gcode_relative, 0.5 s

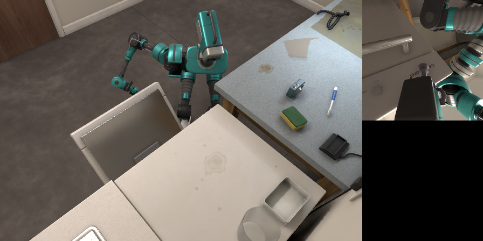R 167 -368 537, 23 90 -36, -96 26 5, 40. Camera 1295 -111 1870, -58 -1 -82, -5 100 3

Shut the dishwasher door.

G91 G1 X26.3 Y26.3 Z37.5
